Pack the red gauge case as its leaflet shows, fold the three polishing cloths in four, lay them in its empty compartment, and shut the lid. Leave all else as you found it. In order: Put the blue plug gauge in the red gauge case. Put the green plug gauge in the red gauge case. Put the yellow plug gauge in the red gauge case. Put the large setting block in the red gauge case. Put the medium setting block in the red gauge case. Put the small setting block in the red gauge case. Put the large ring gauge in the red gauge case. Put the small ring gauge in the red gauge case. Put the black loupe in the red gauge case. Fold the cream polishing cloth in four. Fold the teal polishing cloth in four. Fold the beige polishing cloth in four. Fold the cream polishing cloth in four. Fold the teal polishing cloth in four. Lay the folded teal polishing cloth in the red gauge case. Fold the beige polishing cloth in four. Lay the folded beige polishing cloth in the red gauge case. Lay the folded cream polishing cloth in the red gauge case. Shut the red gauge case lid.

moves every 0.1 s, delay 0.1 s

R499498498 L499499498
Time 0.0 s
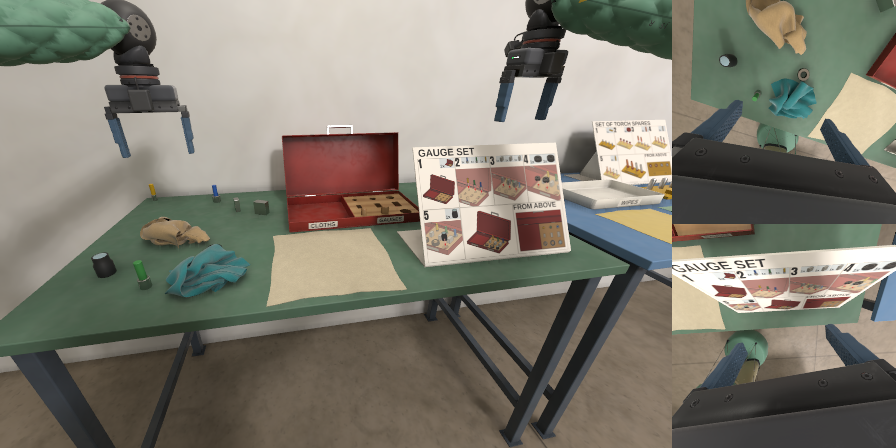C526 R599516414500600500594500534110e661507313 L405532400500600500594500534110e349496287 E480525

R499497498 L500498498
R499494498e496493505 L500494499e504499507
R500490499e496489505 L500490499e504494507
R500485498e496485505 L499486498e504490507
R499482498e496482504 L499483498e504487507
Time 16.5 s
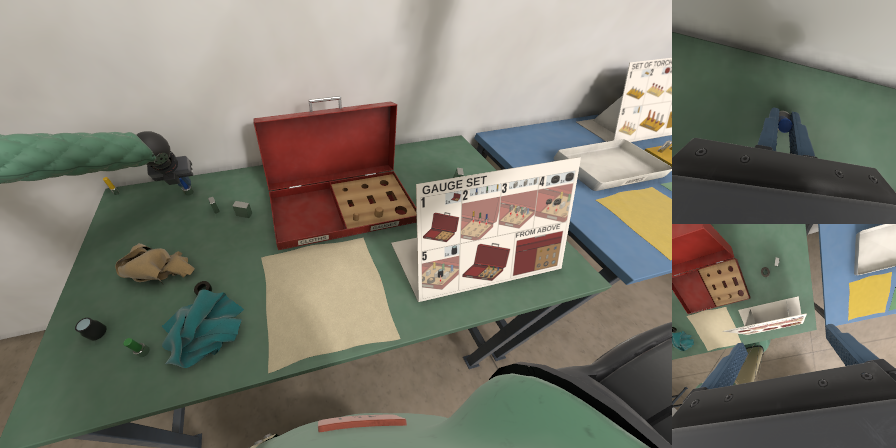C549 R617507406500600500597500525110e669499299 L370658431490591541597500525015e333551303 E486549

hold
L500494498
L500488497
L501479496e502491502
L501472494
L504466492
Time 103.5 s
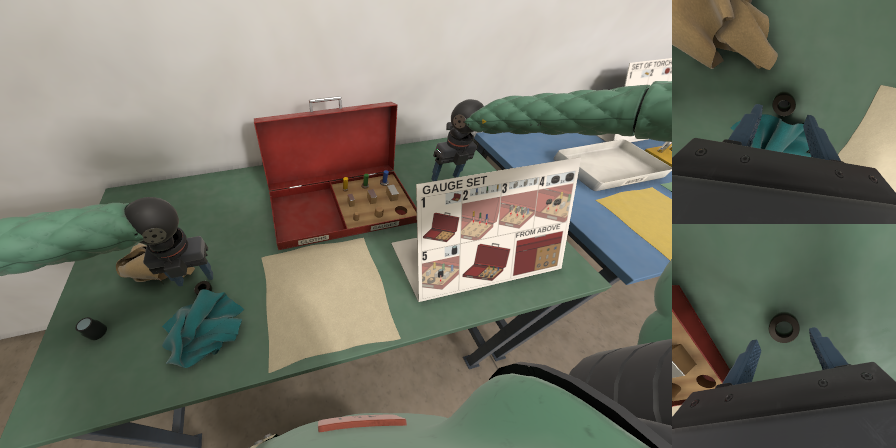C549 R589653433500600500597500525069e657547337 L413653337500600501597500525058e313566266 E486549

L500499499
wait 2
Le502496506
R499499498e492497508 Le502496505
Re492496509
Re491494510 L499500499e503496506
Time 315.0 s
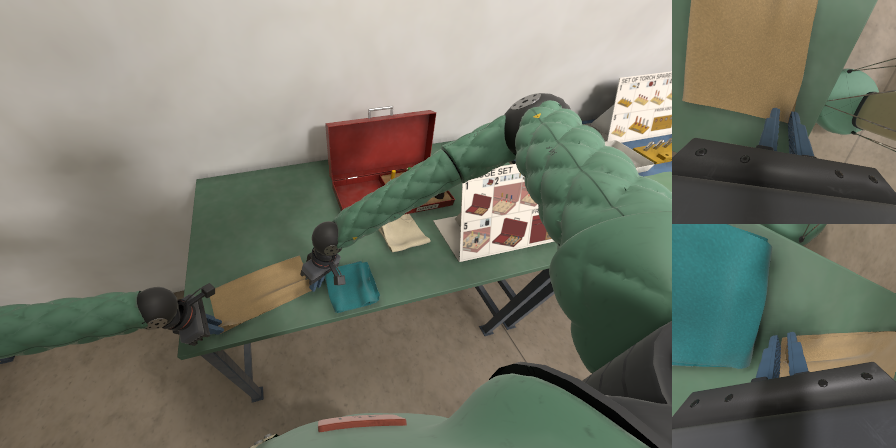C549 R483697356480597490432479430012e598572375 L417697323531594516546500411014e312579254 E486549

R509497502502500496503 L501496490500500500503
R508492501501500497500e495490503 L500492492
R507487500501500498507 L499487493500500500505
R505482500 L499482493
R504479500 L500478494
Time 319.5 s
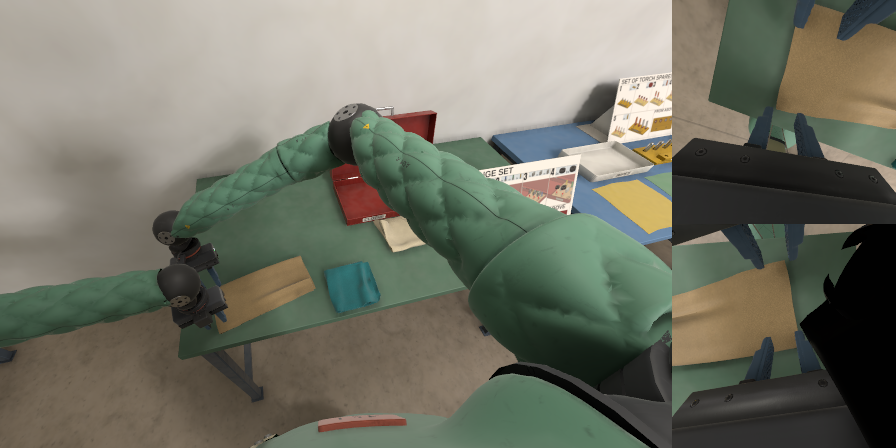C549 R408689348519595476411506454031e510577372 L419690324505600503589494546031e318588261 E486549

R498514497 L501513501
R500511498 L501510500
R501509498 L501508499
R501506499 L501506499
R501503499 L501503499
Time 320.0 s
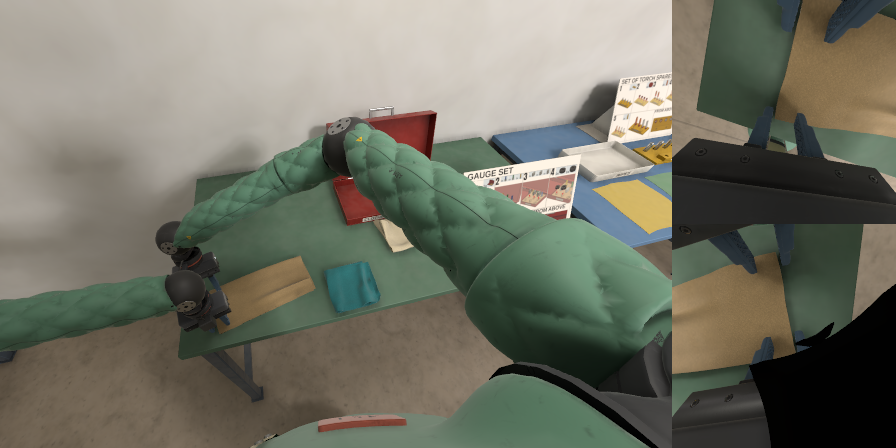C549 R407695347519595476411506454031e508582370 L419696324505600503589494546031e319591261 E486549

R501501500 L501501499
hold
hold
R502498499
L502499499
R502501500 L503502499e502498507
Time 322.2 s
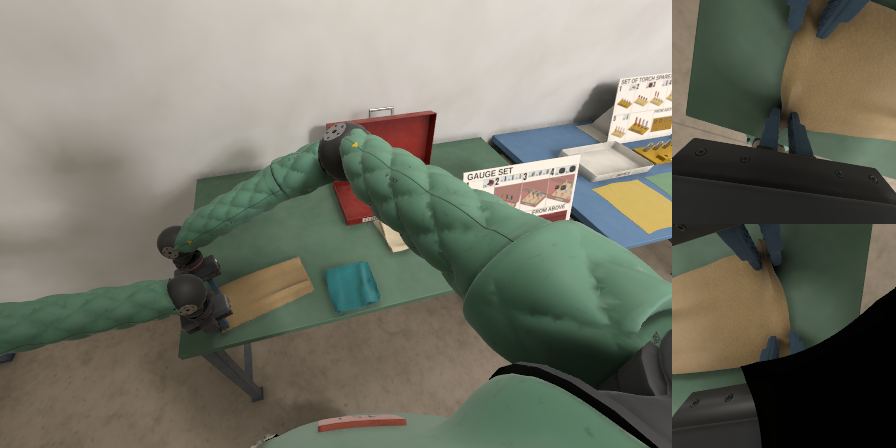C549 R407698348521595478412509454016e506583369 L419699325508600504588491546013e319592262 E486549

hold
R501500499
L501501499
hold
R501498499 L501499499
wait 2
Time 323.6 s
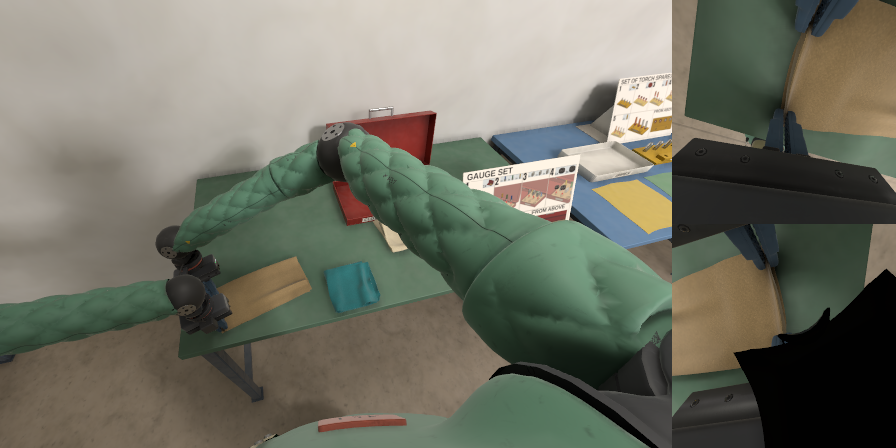C549 R407698348522595478412510454005e505583369 L419699325509600504588490546004e318592261 E486549

R502502499500500500497 L501501499500500500497
hold
hold
R501501499
hold
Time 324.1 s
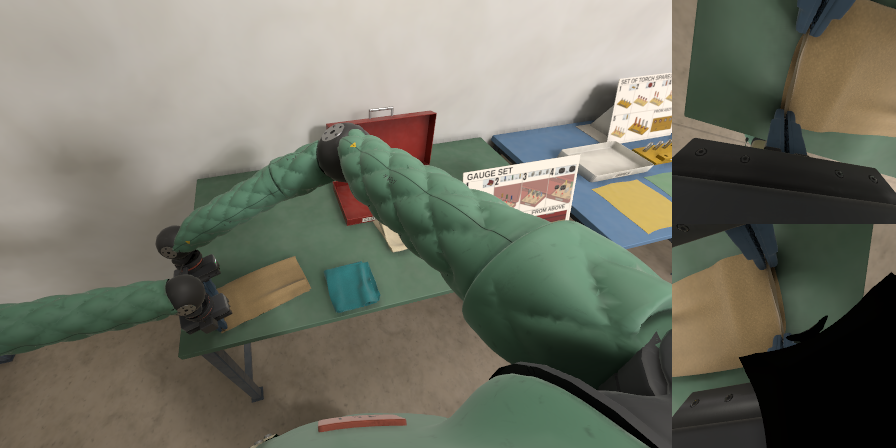C549 R407698348522595478412510454002e505584369 L419699325509599505588490546002e318592261 E486549

hold
R501501499501500501500
hold
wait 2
R501500499500500499500 L501499499500500500500
R501498499501500498500 L500498499501500499500
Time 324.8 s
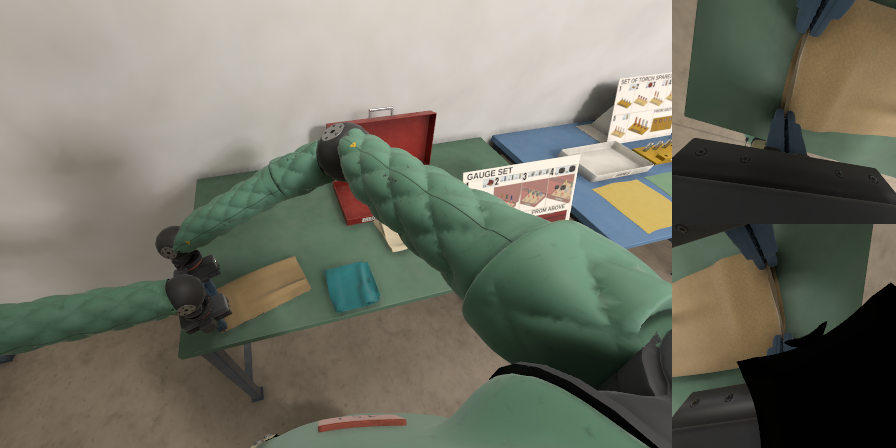C549 R407698348522595478412510454002e505583368 L419699325509599505588490546002e318592261 E486549

R500496499502500498500 L500496498501500498500
R500495499502500498500 L500494498501500498500
hold
R502497499
hold
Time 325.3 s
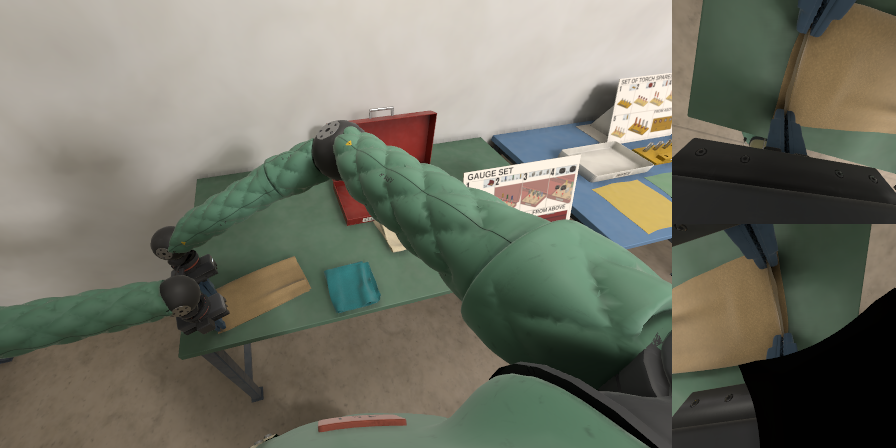C549 R407697348525595480412514454002e504582368 L419698325512599506588487546002e318591258 E486549

hold
hold
R501499499
hold
L501499499
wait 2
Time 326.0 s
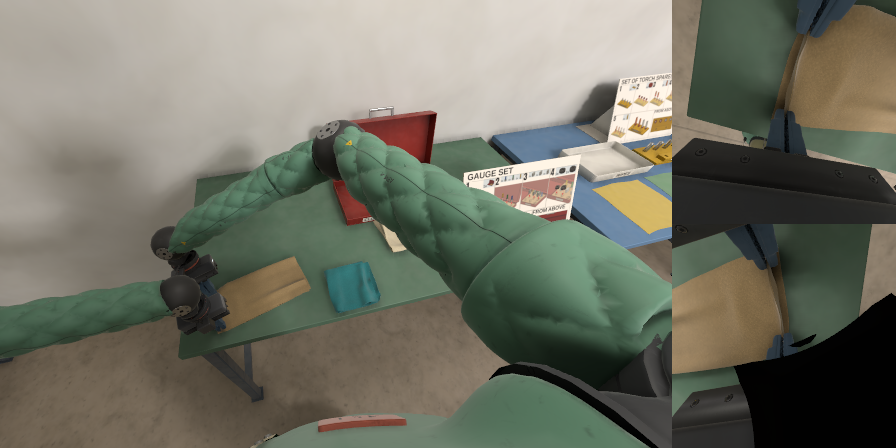C549 R407697348525595480412514454002e504582368 L419698325512599506588487546002e318591258 E486549

R500499499 L499499499
R497499498500501500500 L496499498
R494498498500502500500 L493499497500501500500
R491498497500502500500 L490499496500502500500
R487498496500502500500 L485498495500503500500
R484498496501503500500 L482498494500503500500
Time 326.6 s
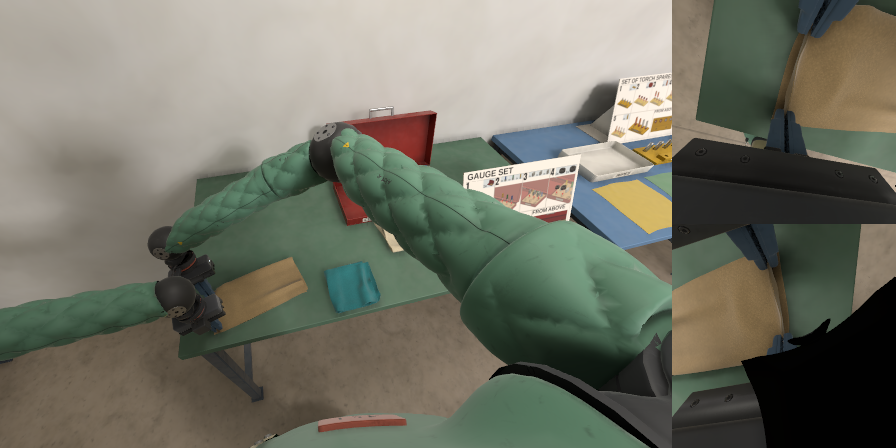C549 R404697347525595479411514457002e500583366 L415698323512599506589487544002e315589254 E486549

R483498496501504500500 L480499494500503500500
R482498496500504501500 L479499494500504500500e494490487
R482498495500503501500 L479498494500504500500e494488488
R482498496500504500500 L478498494500504500500
R482498495500504500500 L479499494500504500500
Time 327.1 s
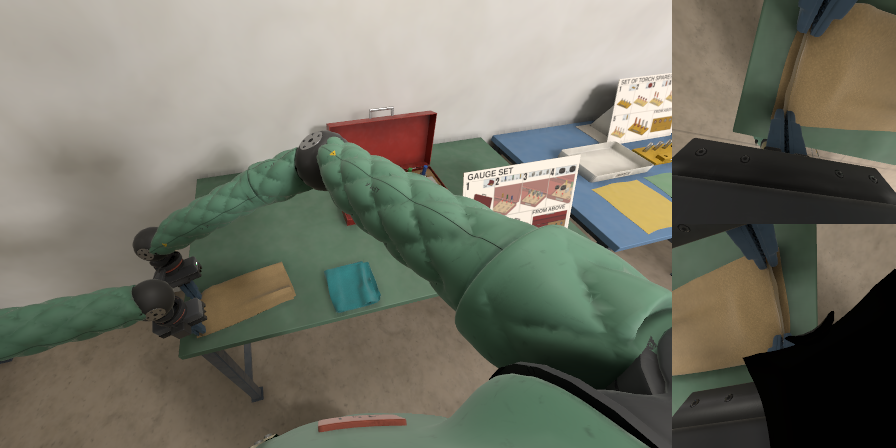C549 R394697345523595478408514462002e493585361 L404698321513599505592486538002e312583245 E486549

R482498495501504500500 L479499494500504500500
R483497496501503500500 L480498494500503500500
R484497496500503500500 L482498494500503500500
R487498496500503501500 L485498495500503500500
R490498497 L488498496
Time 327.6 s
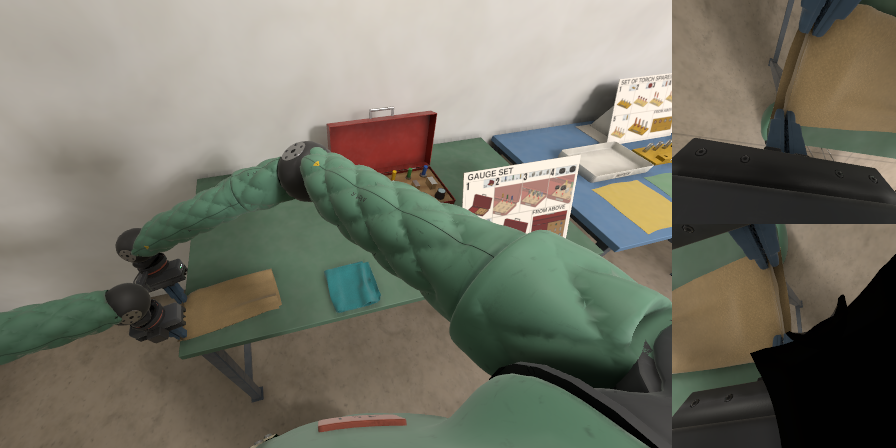C549 R384696343522594476406514468002e486588357 L392698318514599504594486532002e310579237 E486549

R494498498501502500500 L492499497500502500500
R496499498 L495499498
hold
hold
hold
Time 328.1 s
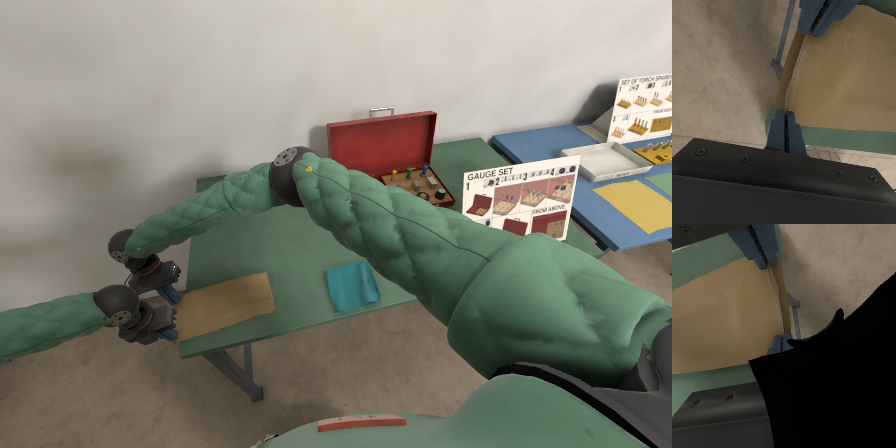C549 R381696343522595476405514471002e484588355 L389698318514599504594485530002e309578235 E486549

hold
hold
R501497500
L502498499
hold
R502499499
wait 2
L501499499500500500510
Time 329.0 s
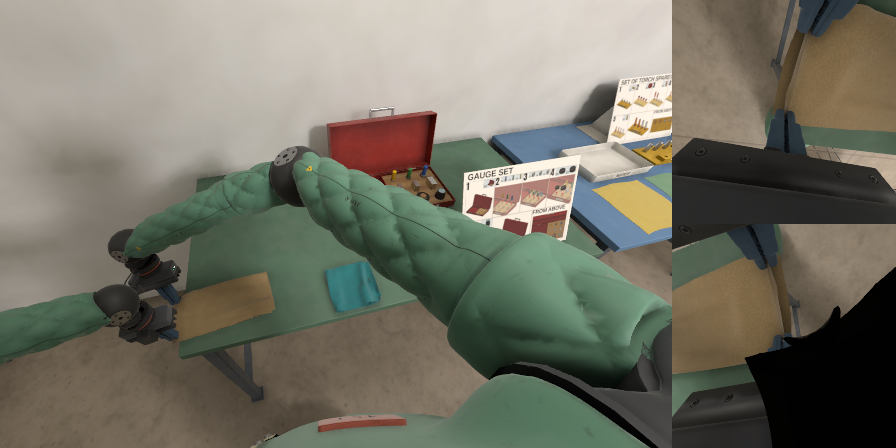C549 R381696343522595476405514471002e484588355 L389697318514599504594485530002e309578235 E486549

L501498499501500497505
L500498499502500494512
L500497498504501490500
L500496499505501487518e497492487
L499497499505500485500
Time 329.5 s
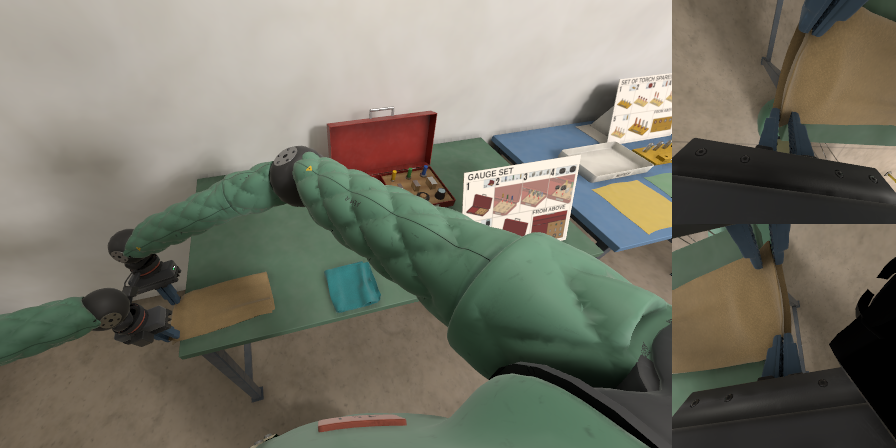C549 R381696343522595476405514471002e484588355 L388697317528596509591471528023e308575229 E486549

L499497500505500484506
L498498498505500484500
L498498498505500484506
L498498498505500484500
L498499499505500484506
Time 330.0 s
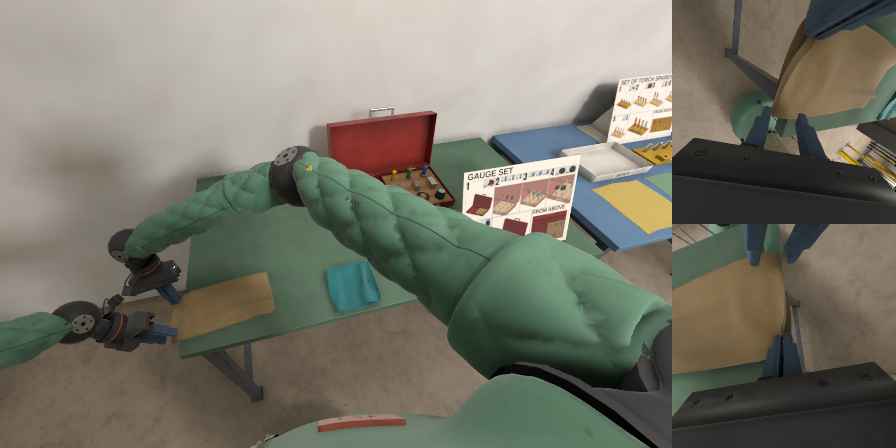C549 R381696343522595476405514471002e484588355 L387696317554582517578443524035e308574220 E486549

L499500499505500484500
L499501499505500485506
L499503499505500486500
L500504499505500486505
L501504499505500486500
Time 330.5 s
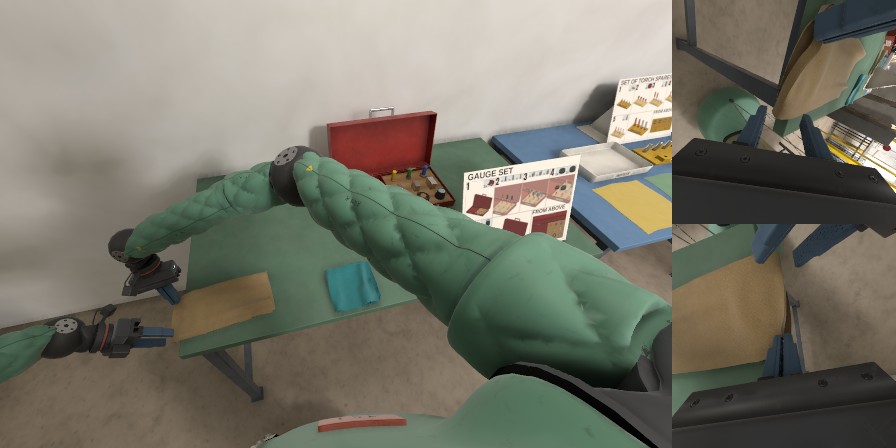C549 R381696343522595476405514471002e484588355 L385698317575562523560422518052e309580216 E486549

L501505499504500487503
L504504500503500490500
L508502501503500492500
L511500501
L512499502e504514505
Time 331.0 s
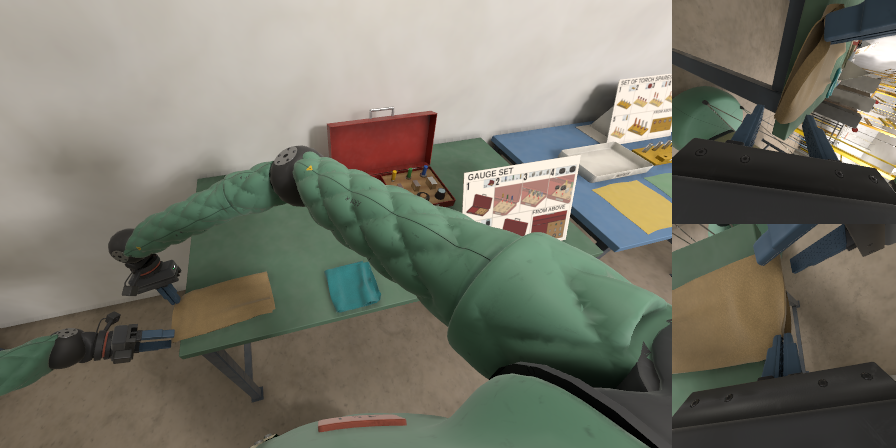C549 R381696343522595476405514471002e485588355 L388701318584547527545412514055e311587217 E486549

L512499502500500500500e503511503
L510499501e503511503
R501498499 L507499501e503510502
L504499500e503509502
hold
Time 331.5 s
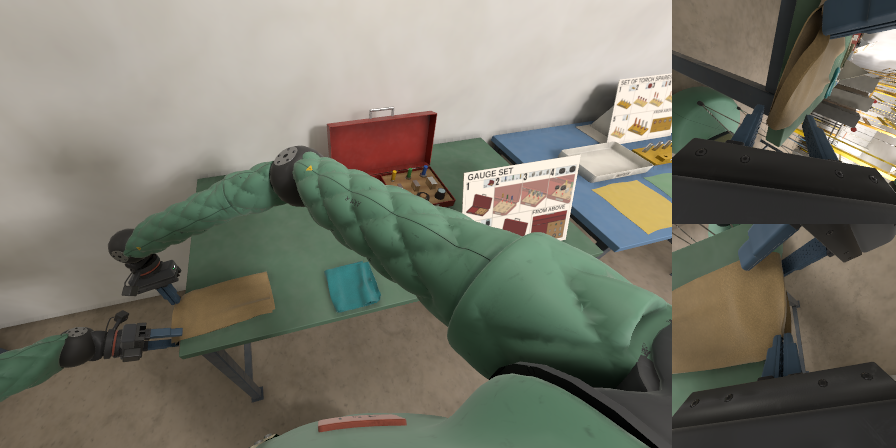C549 R381696343522595476405514471002e484588355 L392701319584547526545412514055e312591216 E486549

hold
hold
L503497499500500500497
L504495499499500500492
L501495498
L496495497500500500492
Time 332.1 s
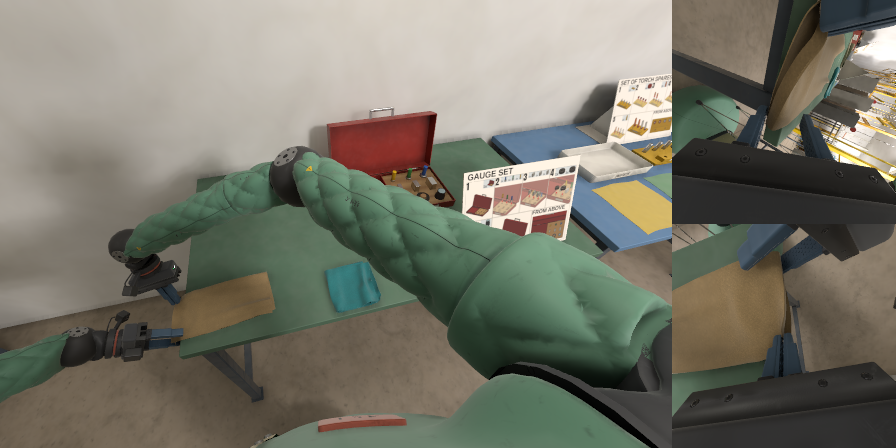C549 R381696343522595476405514471002e484588355 L392700319584547526545412515047e311590216 E486549

L494494497
L495494497500500500492
L497495498
L498495499500500500492
hold
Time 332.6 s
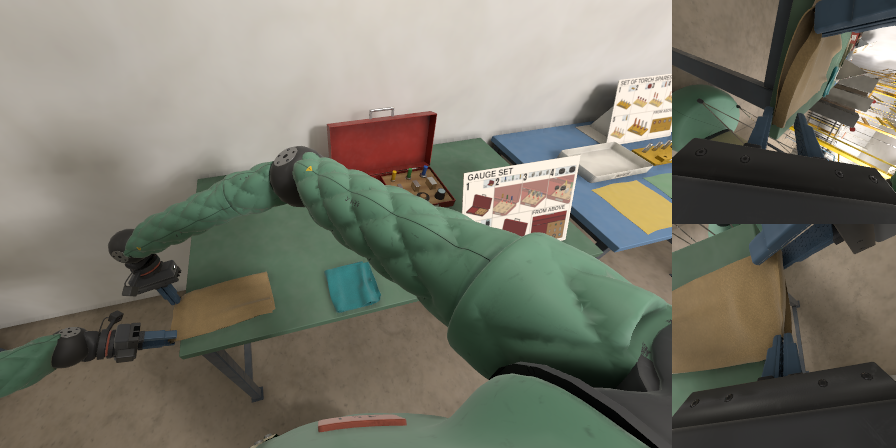C549 R381696343522595476405514471002e484588355 L389698318584547526545412515023e311588214 E486549

L501497499500500500497
L501498499501500500491
hold
L501498500500500500497
L502499500
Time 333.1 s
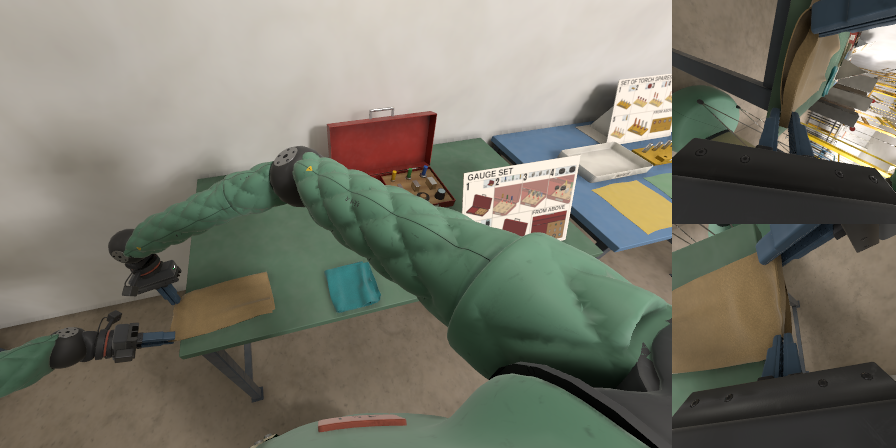C549 R381696343522595476405514471002e484588355 L389698318584547526545412514013e311588214 E486549

L503499500500500501496
L504500500
L503500500500500500500
L503499499500500500507
hold
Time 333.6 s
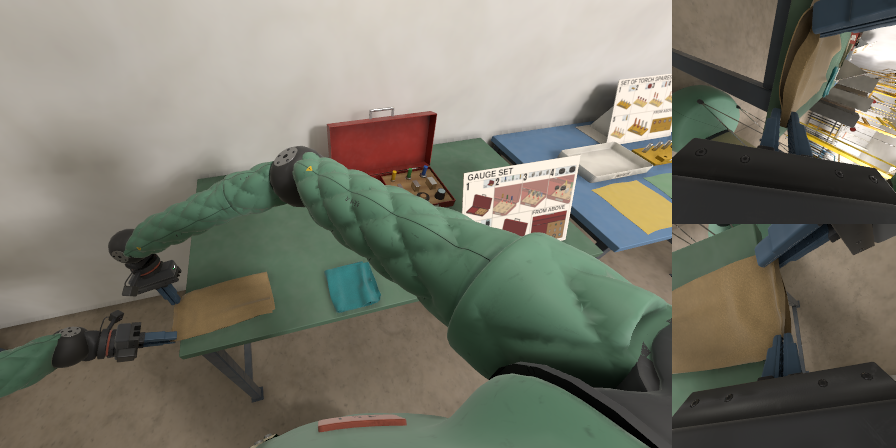C549 R381696343522595476405514471002e484588355 L390698318584547526545412514012e311588214 E486549

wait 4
L501499499500500500492
hold
hold
L501498500500500500496
hold
L501498499500500500496
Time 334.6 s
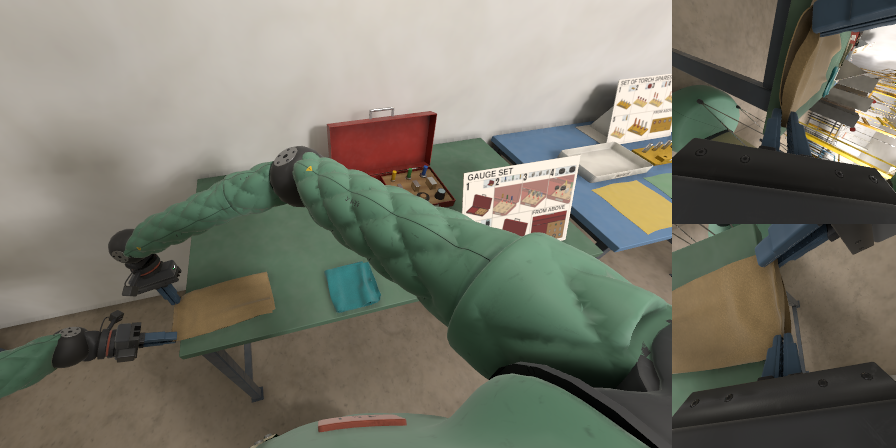C549 R381696343522595476405514471002e484588355 L390698318584547526545412514011e311589214 E486549

hold
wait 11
L502498500500500500510
L502498500500500500507
L502497500
L502497500
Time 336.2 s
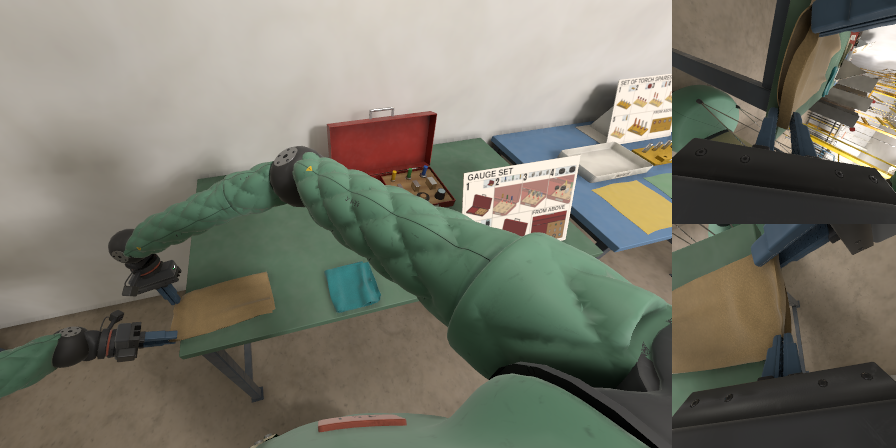C549 R381696343522595476405514471002e484588355 L390698318584547526545412514017e311588214 E486549

L500497499
L498497498
L497498498
L497498498
L498498499
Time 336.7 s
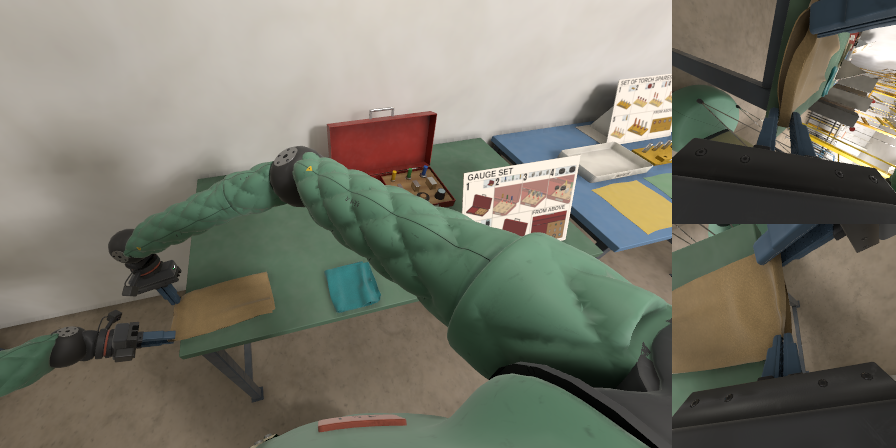C549 R381696343522595476405514471002e484588355 L389698318584547526545412514017e311588213 E486549

hold
hold
hold
L501498499501500497500
L501498499502500493500
L501498498504500489500e506521499
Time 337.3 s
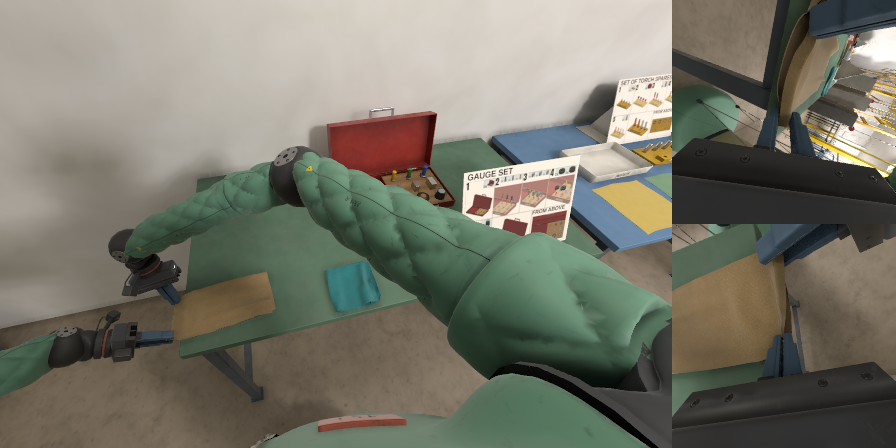C549 R381696343522595476405514471002e484588355 L388697318586544527542410513017e311589213 E486549

L501498499505500487503e509529496
L501498499504500487500
L501497499504500487500e511531496
L501497500504500488500e515537491
L501499498504500487500e519543487
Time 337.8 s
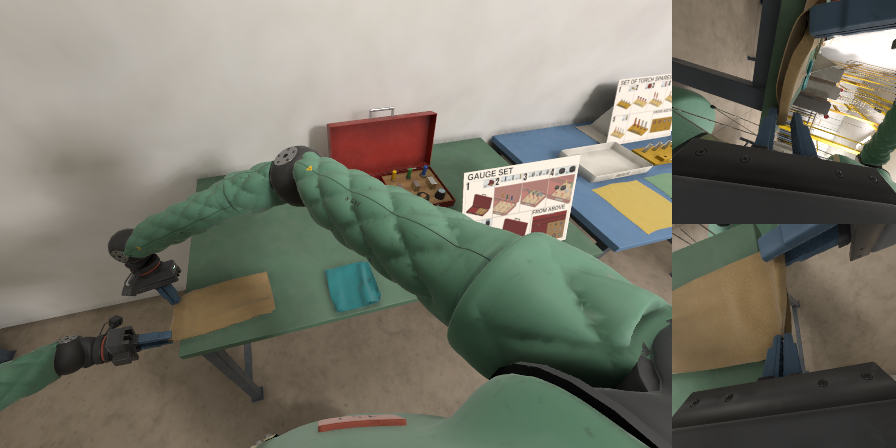C549 R381696343522595476405514471002e484588355 L388697318593521529520402506020e316602208 E486549

L501498498504500487500e521543488
L501498499504500489500e520539491
L500498499503500492500
Le509518500
L501498500501500498500
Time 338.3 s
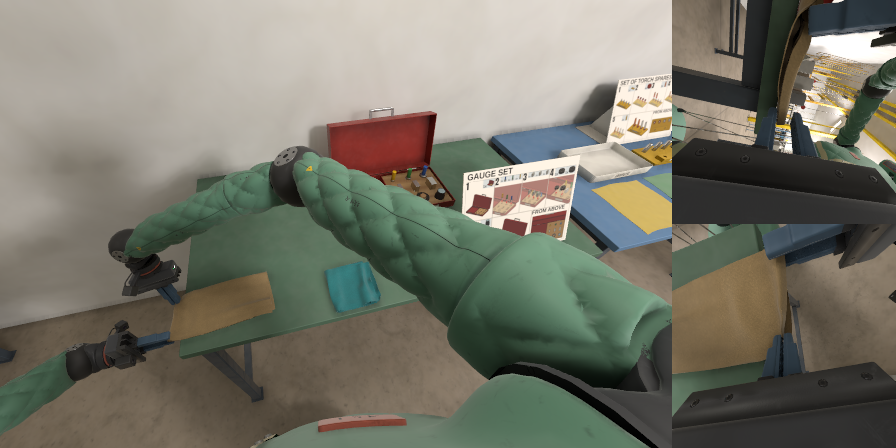C549 R381696343522595476405514471002e484588356 L387697317596501529501400500020e323617203 E486549

hold
hold
hold
hold
L501500500498499504511e502502500
L500502500497499508516e502501496
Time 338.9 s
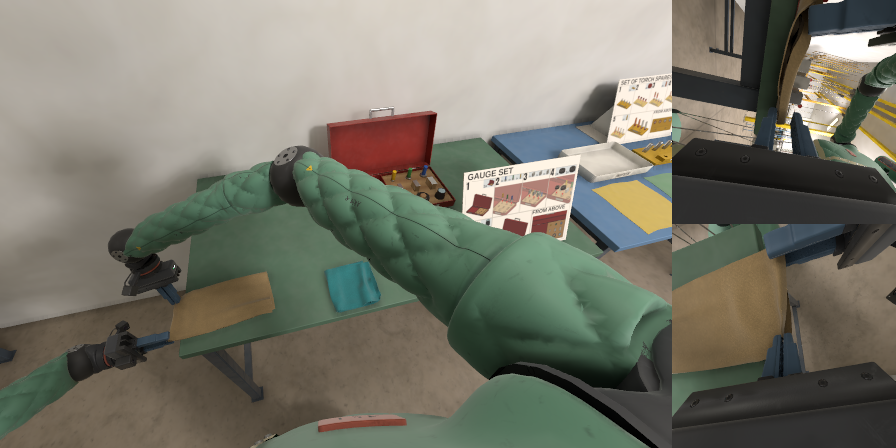C549 R381696343522595476405514471002e484588355 L387696317596500529500400500020e324617202 E486549

L501502499497500508500e502503496
L502502499498500506521
L502501500499500505500e503505500
L503501499499500504500
L503501499499500503500
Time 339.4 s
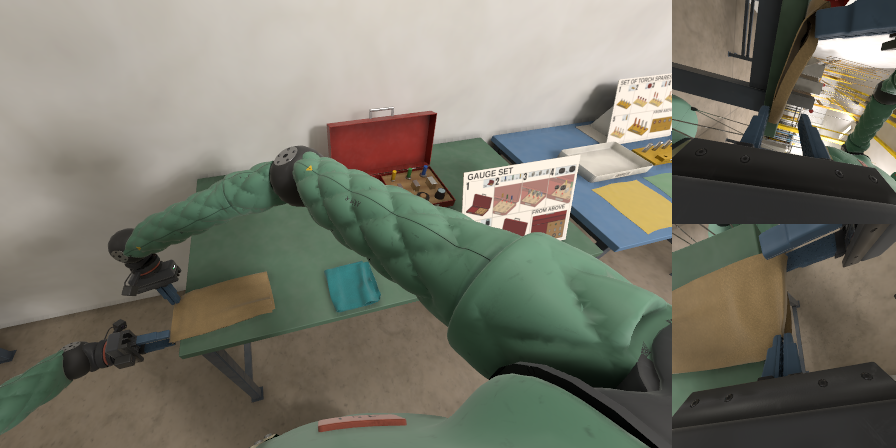C549 R381696343522595476405514471002e484588355 L388698318595513530512401504041e324616199 E486549

hold
hold
L501498499
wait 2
L502501499500500499512e507514500
L504503499e510519499
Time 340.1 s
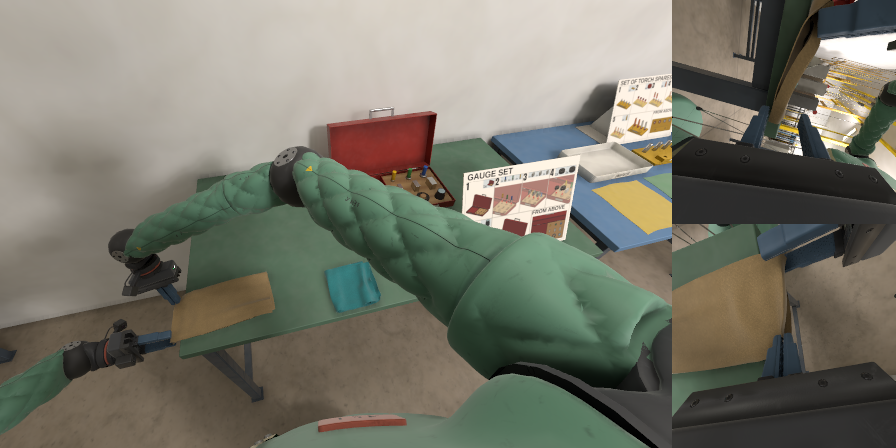C549 R381696343522595476405514471002e484588355 L388699318594515530514401505041e324617199 E486549

L506502500e510517499
L506499501e509514500
L507499501e509514501
L507498501500500500497e508513500
L505496500e507511499
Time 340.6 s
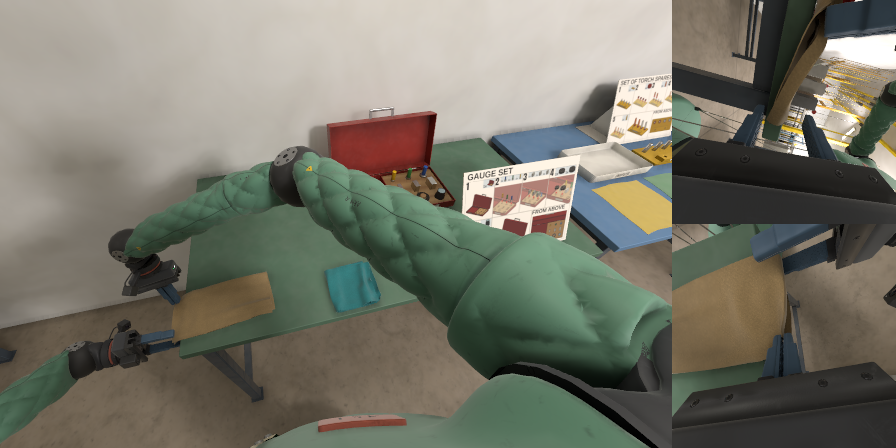C549 R381696343522595476405514471002e484588355 L390700318595514530513401505053e328623196 E486549

L502494499501500500492e505508499
L498494499e505507498
L496495498500500500492e506508498
L496496498e506509498
L496497498500500500492e506509499
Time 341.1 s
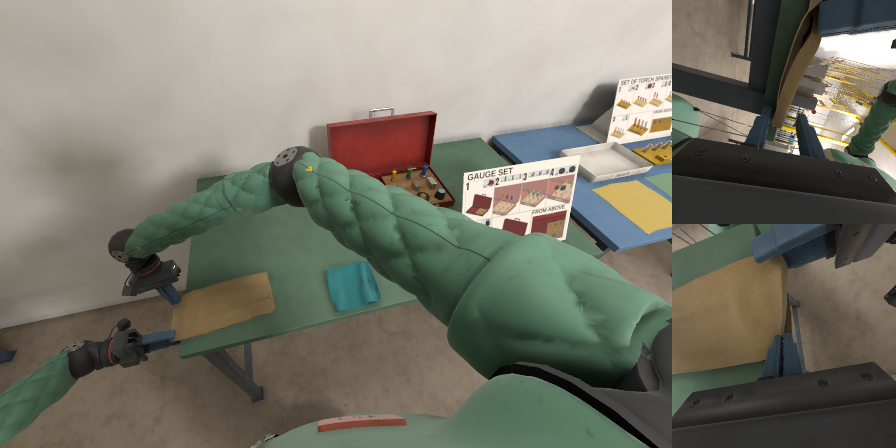C549 R381696343522595476405514471002e484588355 L389698318595514530513401504034e329624193 E486549

hold
L499497499500500500492
L499497499
L499497499500500500497
hold
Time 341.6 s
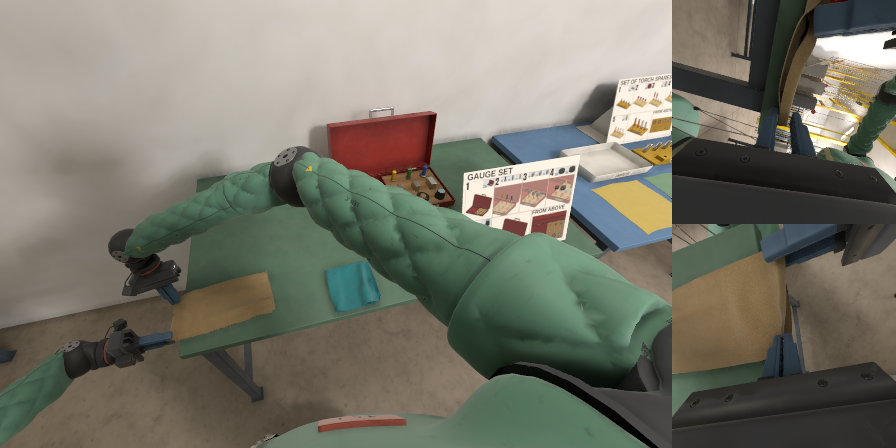C549 R381696343522595476405514471002e484588355 L388698318595513530513401504016e330625193 E486549

hold
hold
L502499499500500501493
L502500499
L501501499501500501497
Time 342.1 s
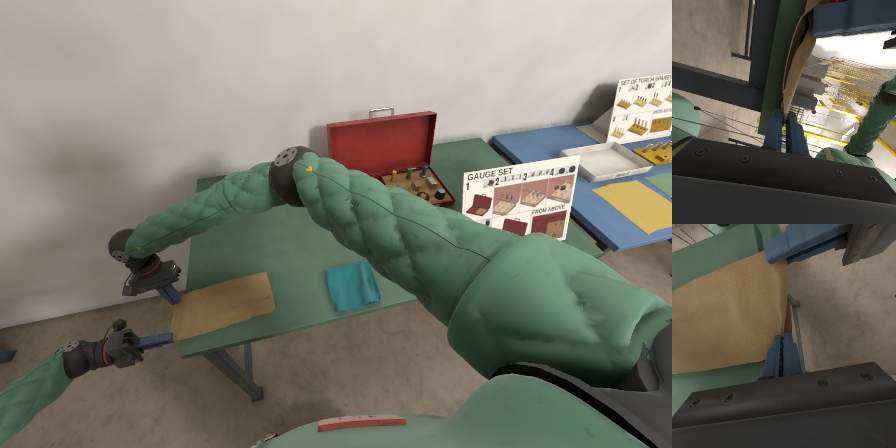C549 R381696343522595476405514471002e484588355 L388698318595514529513401504007e330624193 E486549

L501501499
L501500499500500500497
hold
hold
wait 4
R502497499 L502496500499500504500
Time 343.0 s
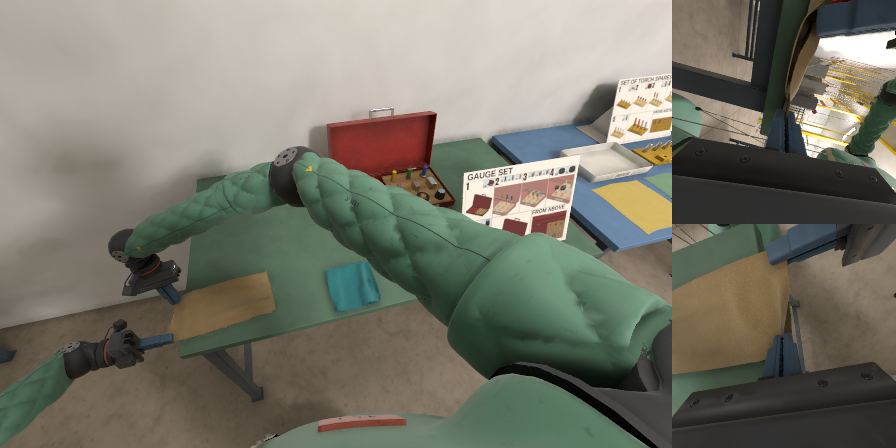C549 R381696343522595476405514471002e484588355 L388698318594514530514401504002e330625193 E486549

R502495500 L503494500498500508500
R503493500500500499500 L503492500497500512500
R504493500 L503491500495500515500
R504492500500500499500 L504490500495500516500
R504492500501500499500 L504490500495500516500
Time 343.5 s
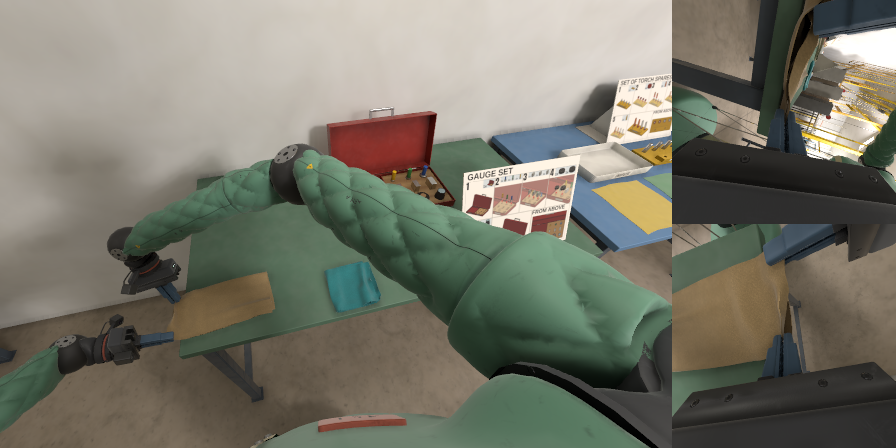C549 R382694343523594476406515470002e485586356 L389696318590534528532406510002e323613194 E486549

R505491500501500499500 L505490500495500516500
R506490501500500499500 L505489500494500517500
R508489503500500499500 L508488501495500517500
R511488503 L510486503495500517500
R512488503 L511486503495500517500
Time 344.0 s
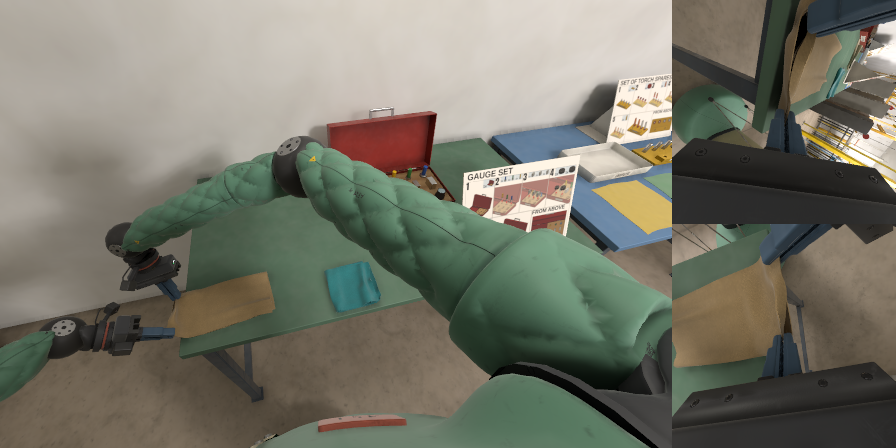C549 R385690344524594477406517470002e488582359 L392691319575561524559421518002e316598199 E486549

R512488503 L511486503495500517500
R512487503 L512487503495500516500
R514487503500500501500 L514486503494500517500
R516487504499500502500 L516486504494500517500
R518486505499501503500 L518487505495500517500
